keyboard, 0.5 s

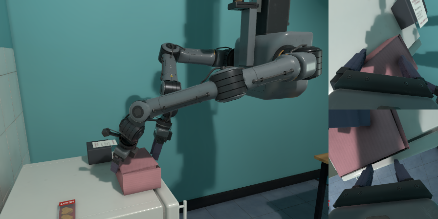R -50 423 978, -30 94 -12, -13 9 99, 59. L -180 417 908, -31 80 52, 44 -36 82, 92. Camera 1355, 0 22 97, 100 2 0

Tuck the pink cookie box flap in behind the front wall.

R> a4 s1 L> d2 r1 w1 x1
